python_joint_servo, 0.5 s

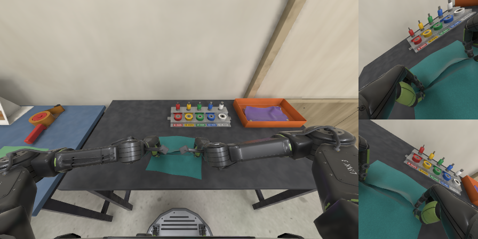R joints 73 40 -103 131 -153 81 -74, 387 -78 864, 1 16 -99, 100 -4 0, 0, tips 15 39 123, 17 55 124, 7 45 63, -10 43 56, -22 42 51. L joints 57 48 -83 131 26 -77 85, 393 102 865, -1 -15 -99, -100 6 0, 0, tips 17 -32 124, 23 -45 124, 7 -45 63, -10 -43 56, -22 -42 51. Torso joints 426. Base. Head 0 46. Camera 102 0 1396, 70 0 -72, 0 -100 0
right.servo_j([1.282, 0.694, -1.789, 2.286, -2.677, 1.405, -1.286])
right.gripper.move(0.000)
right.move_thumb(0.015, 0.039, 0.123)
right.move_index(0.017, 0.055, 0.124)
right.move_middle(0.007, 0.045, 0.063)
right.move_ring(-0.010, 0.043, 0.056)
right.move_little(-0.022, 0.042, 0.051)
left.servo_j([0.987, 0.834, -1.446, 2.288, 0.457, -1.336, 1.482])
left.gripper.move(0.000)
left.move_thumb(0.017, -0.032, 0.124)
left.move_index(0.023, -0.045, 0.124)
left.move_middle(0.007, -0.045, 0.063)
left.move_ring(-0.010, -0.043, 0.056)
left.move_little(-0.022, -0.042, 0.051)
torso.move(0.426)
base.move(0.000, 0.000, 0.000)
head.move(-0.001, 0.801)

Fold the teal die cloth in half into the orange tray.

right.servo_j([1.279, 0.693, -1.792, 2.283, -2.682, 1.405, -1.285])
right.move_thumb(0.016, 0.046, 0.121)
right.move_index(0.018, 0.050, 0.122)
right.move_little(-0.022, 0.041, 0.051)
left.servo_j([1.018, 0.840, -1.457, 2.302, 0.478, -1.346, 1.491])
left.move_thumb(0.017, -0.047, 0.119)
left.move_index(0.019, -0.035, 0.118)
left.move_little(-0.022, -0.041, 0.051)
